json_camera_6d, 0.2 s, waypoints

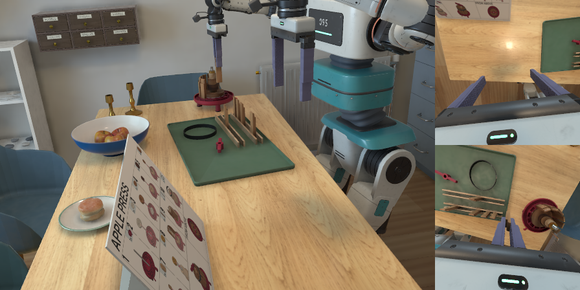R 4 -346 1786, 6 92 38, -28 -35 89, 12. L 176 -136 1000, 6 92 40, -30 -36 88, 128. Base. Camera 640, -6 -92 -40
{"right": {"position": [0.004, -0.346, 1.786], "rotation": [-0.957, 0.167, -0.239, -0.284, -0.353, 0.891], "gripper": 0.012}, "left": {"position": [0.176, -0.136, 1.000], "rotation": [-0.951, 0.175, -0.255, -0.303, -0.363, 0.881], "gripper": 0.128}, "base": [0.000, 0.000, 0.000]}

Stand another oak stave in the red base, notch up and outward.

{"right": {"position": [-0.022, -0.364, 1.840], "rotation": [-0.998, 0.063, 0.016, -0.011, -0.396, 0.918], "gripper": 0.000}, "left": {"position": [0.176, -0.136, 1.000], "rotation": [-0.951, 0.175, -0.255, -0.303, -0.363, 0.881], "gripper": 0.128}, "base": [0.000, 0.000, 0.000]}
